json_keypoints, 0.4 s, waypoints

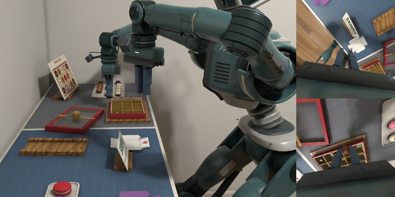R 451 -282 73, 0 -2 -100, -24 -97 2, 25. L 410 163 205, -1 1 -100, 54 -84 -1, 16. Base. Camera 612 1070 467, -22 -93 -30, -97 23 2
{"right": {"points": [450.8, -279.7, 192.8, 456.2, -260.0, 72.5, 445.3, -303.4, 73.2]}, "left": {"points": [411.2, 162.3, 325.0, 420.1, 148.1, 204.9, 400.7, 178.2, 205.2]}, "base": [0.0, 0.0, 0.000]}

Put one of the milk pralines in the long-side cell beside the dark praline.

{"right": {"points": [433.4, -200.8, 180.4, 436.8, -181.1, 60.1, 430.7, -224.0, 60.7]}, "left": {"points": [411.1, 162.4, 325.1, 420.0, 148.1, 205.0, 400.6, 178.2, 205.3]}, "base": [0.0, -0.1, 0.000]}
